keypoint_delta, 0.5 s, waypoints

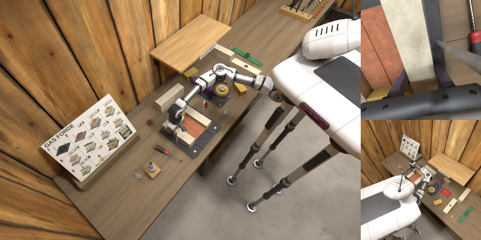R -43 1190 668, 0 100 0, -64 1 -77, 56. Base. Camera 1252, -1 85 53, 100 1 0

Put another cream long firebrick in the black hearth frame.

R501500500508500510491500490 B500500500
